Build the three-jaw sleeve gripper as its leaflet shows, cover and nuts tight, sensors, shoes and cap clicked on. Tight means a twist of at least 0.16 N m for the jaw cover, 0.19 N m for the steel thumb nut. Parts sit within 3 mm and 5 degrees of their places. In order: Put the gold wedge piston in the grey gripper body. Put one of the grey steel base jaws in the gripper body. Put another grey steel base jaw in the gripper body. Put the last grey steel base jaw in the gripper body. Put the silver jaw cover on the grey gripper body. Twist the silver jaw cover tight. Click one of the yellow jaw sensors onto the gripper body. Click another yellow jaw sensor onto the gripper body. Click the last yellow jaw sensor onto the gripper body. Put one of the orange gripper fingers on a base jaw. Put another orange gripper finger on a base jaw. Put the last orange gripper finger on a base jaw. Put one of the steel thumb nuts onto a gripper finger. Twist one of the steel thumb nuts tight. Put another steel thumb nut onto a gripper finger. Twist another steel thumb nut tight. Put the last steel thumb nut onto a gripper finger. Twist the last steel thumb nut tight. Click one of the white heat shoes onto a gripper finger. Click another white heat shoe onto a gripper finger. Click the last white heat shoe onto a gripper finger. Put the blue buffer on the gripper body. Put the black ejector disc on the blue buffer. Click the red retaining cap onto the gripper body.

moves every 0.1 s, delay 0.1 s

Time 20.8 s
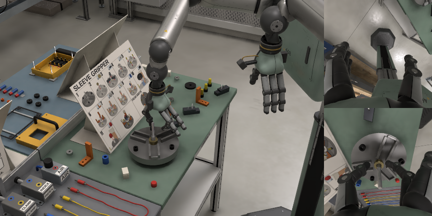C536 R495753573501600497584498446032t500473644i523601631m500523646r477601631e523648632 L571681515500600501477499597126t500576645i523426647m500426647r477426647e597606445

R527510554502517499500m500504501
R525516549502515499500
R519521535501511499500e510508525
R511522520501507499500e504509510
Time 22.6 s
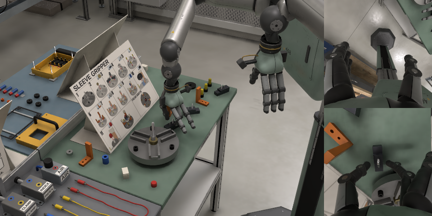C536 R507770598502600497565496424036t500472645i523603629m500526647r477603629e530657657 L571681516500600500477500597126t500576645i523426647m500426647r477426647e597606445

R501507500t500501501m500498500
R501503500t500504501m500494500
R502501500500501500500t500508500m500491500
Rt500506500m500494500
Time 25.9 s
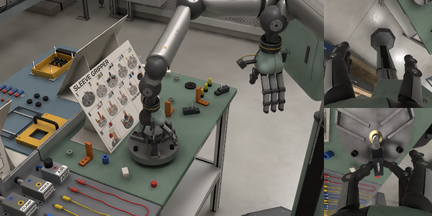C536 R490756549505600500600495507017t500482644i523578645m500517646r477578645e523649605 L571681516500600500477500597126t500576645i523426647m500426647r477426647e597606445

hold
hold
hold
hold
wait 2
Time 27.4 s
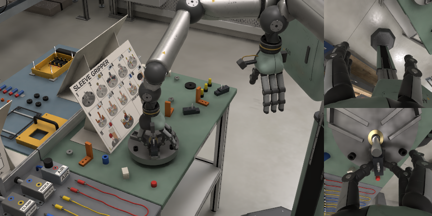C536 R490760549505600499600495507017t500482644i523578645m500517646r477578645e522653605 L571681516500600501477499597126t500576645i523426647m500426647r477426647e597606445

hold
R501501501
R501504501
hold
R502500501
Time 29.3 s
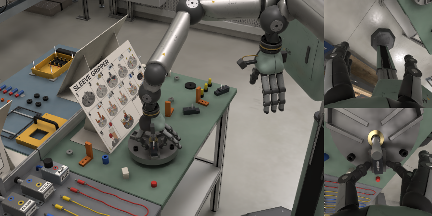C536 R490761549506600499600494507036t500473644i523594635m500526646r477594635e522654605 L571681516500600501477499597126t500576645i523426647m500426647r477426647e597606445

R502474503500501500500
R506464509500504500500i500503498r500503498e500477515
R509457515500508500500t500499500e501471523
R510454519500510500500
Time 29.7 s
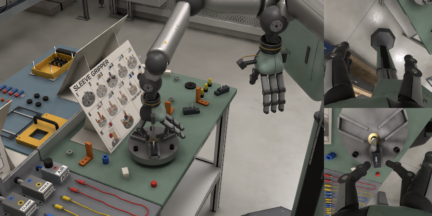C536 R491752551505600499600495504035t500473644i523602630m500526646r477602630e522647609 L571681516500600501477499597126t500576645i523426647m500426647r477426647e597606445

R512458523500512500500
R518475534500518500500
R524494545500524500500
R526508550500527500500
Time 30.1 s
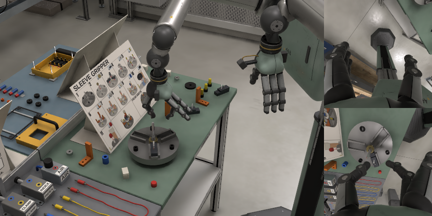C536 R498735564504600498598496479036t500472644i523603629m500526646r477603629e524637625 L571681515500600501477499597126t500576645i523426647m500426647r477426647e597606445

R526516551500527500500e509512549
R526519550501527500500e512512548
R526519549501527500500e515514547
R526518548501527500500e518516546
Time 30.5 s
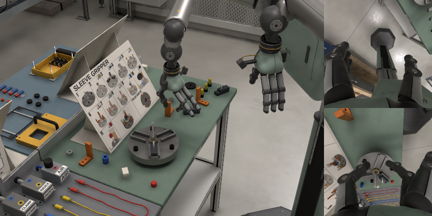C536 R508742586502600498581497442036t500472644i523603629m500526646r477603629e528641649 L571681516500600501477499597126t500576645i523426647m500426647r477426647e597606445

R526519549501527500500e521515544
R526519549500527500500e526514544
R526520549500526500500
R525521547501525499500
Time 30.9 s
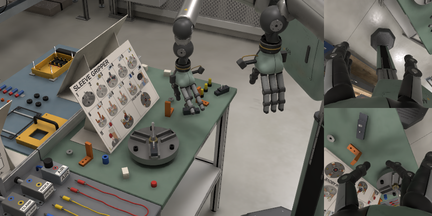C536 R519751607501600497551497414036t500472644i523603629m500526646r477603629e538648669 L571681516500600501477499597126t500576645i523426647m500426647r477426647e597606445

R523523544501524499500
R518523533501518500500
R512520521501511500500
R506515509501505500500
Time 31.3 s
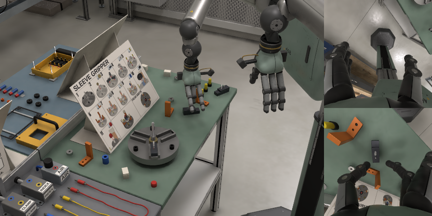C536 R528761624501600498521498402036t500472644i523603629m500526646r477603629e551655684 L571680516500600500477500597126t500576645i523426647m500426647r477426647e597606445

R501509502
hold
R501500499
R502499499
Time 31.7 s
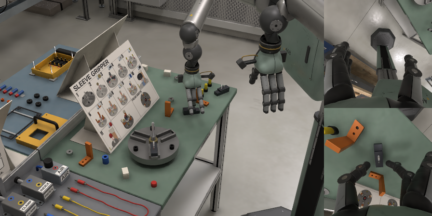C536 R528764625501600499519499402036t500472644i523603629m500526646r477603629e552657685 L571681516500600500476500597126t500576645i523426647m500426647r477426647e597606445

hold
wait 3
R501499499
hold
R501499499
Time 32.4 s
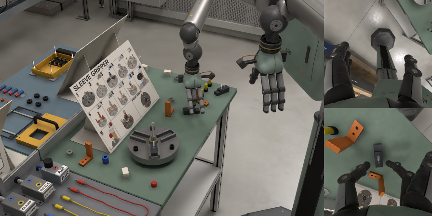C536 R528764625501600499519499402036t500472644i523603629m500526646r477603629e552657685 L571681516500600500477500597126t500576645i523426647m500426647r477426647e597606445

hold
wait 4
R501506500499500500500
R501514500498500500500
R501517500498500500500e497504497
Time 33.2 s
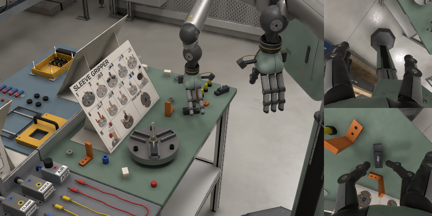C536 R528766625501600498519498402036t500472644i523603629m500526646r477603629e552657685 L571681516500600500477500597126t500576645i523426647m500426647r477426647e597606445

R501515499
R501511499
R502507499t500501500
R502504499500501500500t500504500m500496500
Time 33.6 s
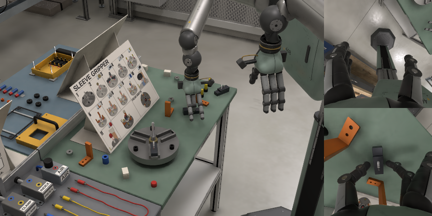C536 R528773625502600496519496402036t500472644i523603629m500526646r477603629e551659684 L571681516500600500477500597126t500576645i523426647m500426647r477426647e597606445

Rt500508500m500492500
Rt500510500m500490500
R500499500t500505499i500499501m500492498r500499501
R500499500500499500500t500499500i500500499m500500501r500500499
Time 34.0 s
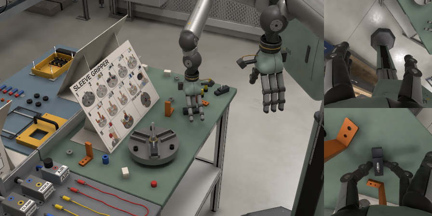C536 R528774625502600496518496402022t500479644i523603629m500519646r477603629e550660683 L571681516500600500477500597126t500576645i523426647m500426647r477426647e597606445

Rt500504499i500499500m500491498r500499500
Rt500515495i500497502m500477491r500497502
Rt500524490i500496503m500465481r500496503
Rt500524488i500495504m500465479r500495504
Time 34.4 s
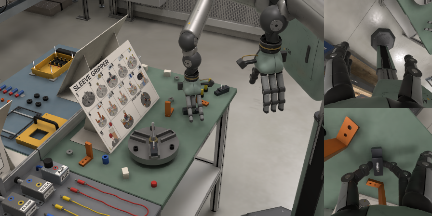C536 R528774625502600496519496402018t500481644i523597634m500517646r477597634e550660683 L571681516500600500477500597126t500576645i523426647m500426647r477426647e597606445

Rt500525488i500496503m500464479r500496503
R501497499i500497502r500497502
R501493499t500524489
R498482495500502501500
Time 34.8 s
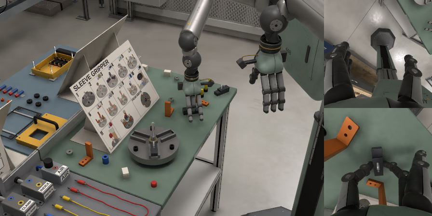C536 R528773625502600496519496402017t500482644i523589640m500517646r477589640e550660683 L571681516500600500477500597126t500576645i523426647m500426647r477426647e597606445

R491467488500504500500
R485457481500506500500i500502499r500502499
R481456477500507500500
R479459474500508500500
